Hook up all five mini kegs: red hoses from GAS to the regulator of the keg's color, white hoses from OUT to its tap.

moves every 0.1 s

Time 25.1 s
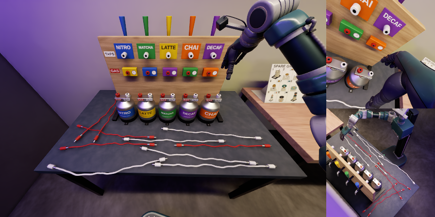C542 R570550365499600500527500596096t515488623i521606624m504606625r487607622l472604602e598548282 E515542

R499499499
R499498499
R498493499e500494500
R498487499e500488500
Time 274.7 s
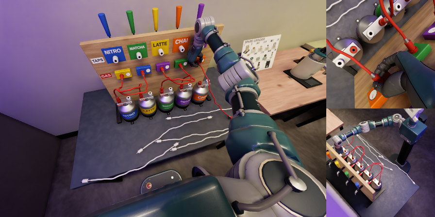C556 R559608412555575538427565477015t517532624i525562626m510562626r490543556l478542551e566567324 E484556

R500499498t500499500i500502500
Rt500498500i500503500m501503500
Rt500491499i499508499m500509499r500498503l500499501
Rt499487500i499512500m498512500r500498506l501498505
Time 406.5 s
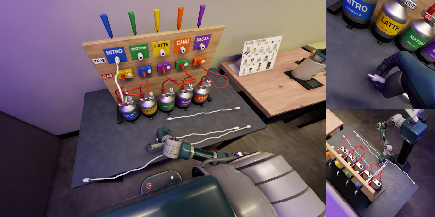C556 R495669307485599500486498599012t514533624i523560625m507561625r490543556l478542551e587622260 E484556

R501463510495495513500t503527489
R501462512492494517500
R501463514490495519500t503526490i497486495m498487494
R500462515489495521500t503525490i497487495m498488494
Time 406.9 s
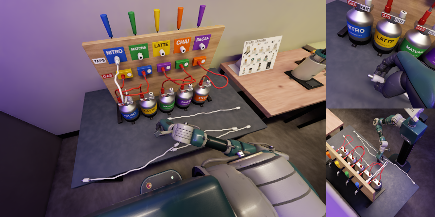C556 R495651312462591487478504597012t514533624i525559625m507561625r490543556l478542551e597611267 E484556

R500460516487497523500e528457520
R500458519486500522500
R499455522485503520500
R498452523484505518500t504526489
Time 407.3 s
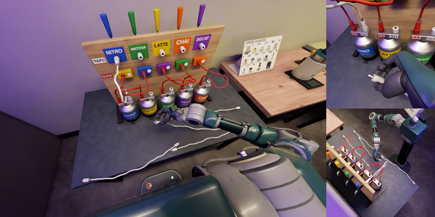C556 R494632320435570470474516595012t514533624i524559625m506560625r490543556l478542551e606595275 E484556

R498452523483508514500
R497453523482511510500
R495453523482514506500
R494453524482515503500t504527489i497486494m499487494
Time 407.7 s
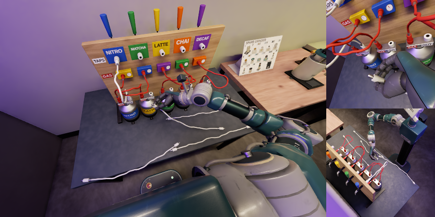C556 R492610330420550467485537592012t514533624i524559625m506560625r490543556l478542551e605591282 E484556

R495455526482516500500
R495457527481517497500
R496460529481518495500
R498465531482518493500t505528488i497485494
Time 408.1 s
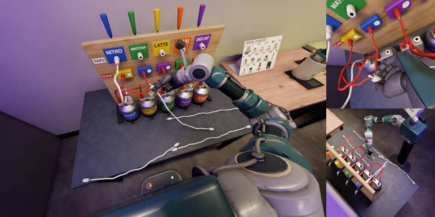C556 R491593341414544474505558581012t514533624i524559625m505560625r490543556l478542551e595590297 E484556

R501470533483517492500
R504476535483517491500
R507484536483517490500
R510490537484516489500
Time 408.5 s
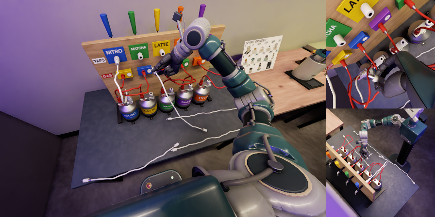C556 R493581359414550486535576554012t513533624i523559625m505560625r490543556l478542551e582582312 E484556

R513496538485516488500
R514501537486515489500t505529487m500486493e481475518
R515505536488512491500t505529488i498484494e487473514
R515506534491509493500
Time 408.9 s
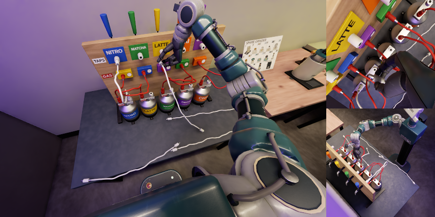C556 R500581376421560491556578527012t513533624i523559625m505560625r490543556l478542551e574572320 E484556

R513506529495506495500
R508505524497504497500
R504503519t505528489i497485494m500487494
R500501514500501499500
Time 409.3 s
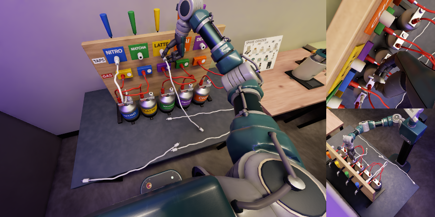C556 R504584388423563492561577518012t513533624i524559625m506560625r490543556l478542551e568568324 E484556

R499500507t505527489i497486494
Rt505526489
Rt505526490m499488494
hold
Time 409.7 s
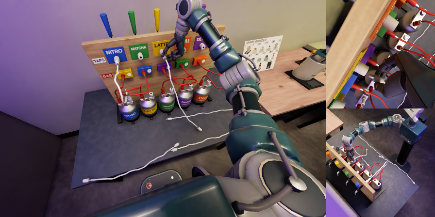C556 R504584390423564493562577518012t513533624i523559625m506560625r490543556l478542551e566567324 E484556

Rt505527489m499487494
R499499499
hold
hold
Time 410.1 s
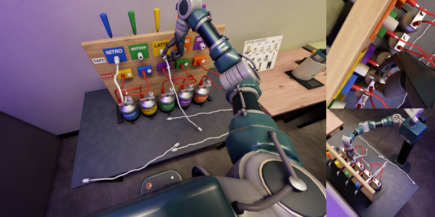C556 R504584390423564493562577518012t513533624i523559625m506560625r490543556l478542551e566567324 E484556

hold
hold
R500500498496503499500
R501500499492506498500e492491504
R500500502494505498500e494487504
